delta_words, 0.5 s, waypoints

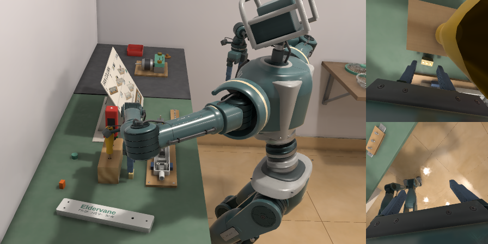R 286 657 1655, -1 100 0, 54 0 84, 110. L -121 806 1119, 0 100 0, 1 0 100, 51. Base. Camera 862, 4 49 87, 100 -8 0

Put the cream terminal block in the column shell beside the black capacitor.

R right 0 L down 26 tipaway 0 close 6 B500500500
